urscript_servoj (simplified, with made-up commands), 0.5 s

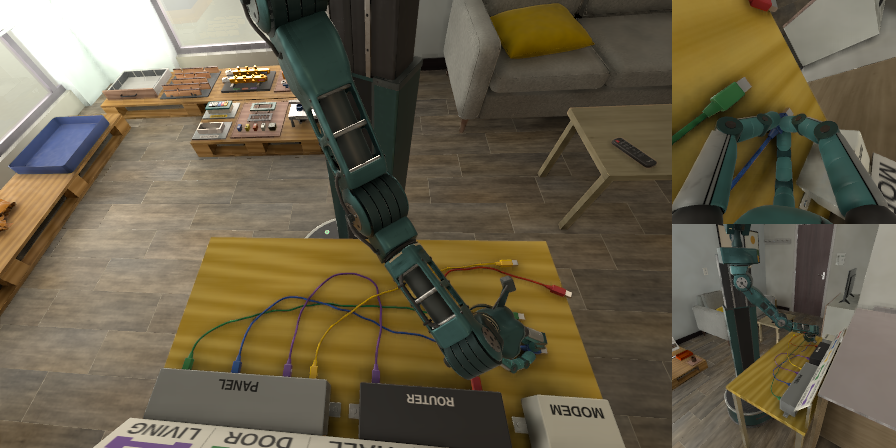R joints -65 36 43 42 -93 -11, 155 548 20, -36 70 -61, 63 67 39, 6, tips 0 -14 151, 3 2 149, -15 8 151. Torso joints 616. Base. Camera 454 368 684, -42 -39 -82, -57 82 -10
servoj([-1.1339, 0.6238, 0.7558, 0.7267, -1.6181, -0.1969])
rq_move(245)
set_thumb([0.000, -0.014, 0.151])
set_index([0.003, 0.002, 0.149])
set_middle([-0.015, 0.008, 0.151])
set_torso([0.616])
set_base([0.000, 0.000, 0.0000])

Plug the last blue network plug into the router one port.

servoj([-1.1333, 0.5413, 0.9903, 0.7463, -1.6897, -0.0507])
rq_move(255)
set_thumb([0.000, -0.003, 0.147])
set_index([-0.005, -0.004, 0.144])
set_middle([-0.002, 0.001, 0.145])
set_base([0.000, 0.000, -0.0007])
